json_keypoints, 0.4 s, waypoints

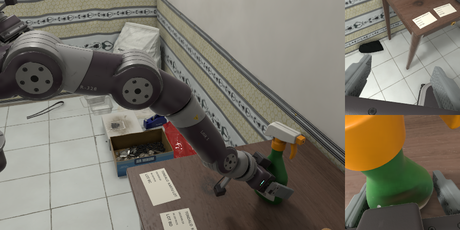R 509 -675 53, 62 -49 -61, -61 -79 0, 94. L 428 22 285, 17 -73 -67, -98 -15 -9, 94. Camera -202 -747 681, 74 39 -54, 47 -88 1
{"right": {"points": [434.5, -616.7, 125.9, 544.4, -630.4, 52.6, 474.3, -720.3, 53.0]}, "left": {"points": [407.2, 109.5, 365.2, 371.5, 13.9, 280.1, 483.8, 30.7, 290.6]}}

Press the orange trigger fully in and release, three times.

{"right": {"points": [435.0, -617.1, 126.2, 532.8, -646.1, 52.7, 486.7, -705.2, 52.9]}, "left": {"points": [407.3, 109.4, 365.0, 371.7, 13.8, 280.0, 484.0, 30.5, 290.6]}}
